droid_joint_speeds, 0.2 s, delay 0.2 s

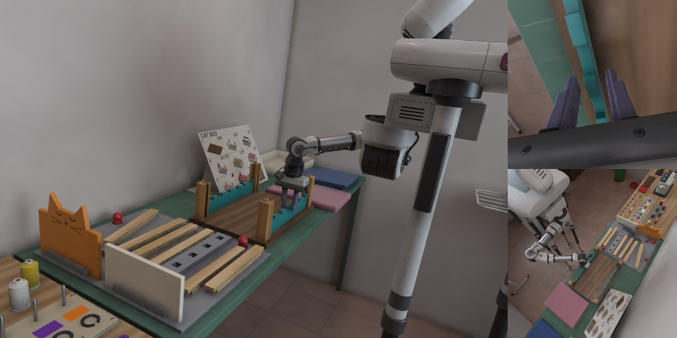R joints 92 93 -101 132 -95 79 -50, 554 -163 835, 0 0 -100, 100 0 0, 30. Torso joints 634. Base. Camera 96 1020 1318, 45 -85 -27, -87 -49 10

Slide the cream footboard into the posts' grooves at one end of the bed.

[-0.37, 0.21, 0.42, -0.02, 0.48, 0.19, 0.67, 0.68, 0.000, 0.000, 0.000, 0.00]
